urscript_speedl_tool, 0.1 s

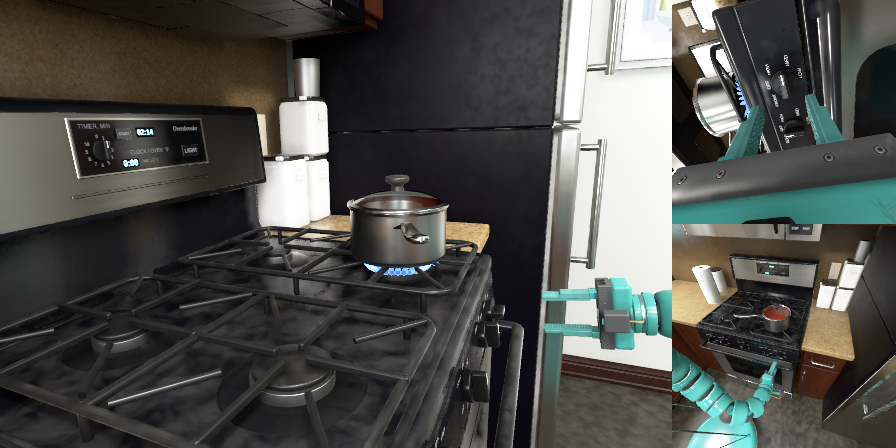R 370 335 730, -90 14 41, 13 99 -6, 50. Camera 1190, -1 22 98, 100 3 0

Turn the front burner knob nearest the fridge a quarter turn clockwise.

halt
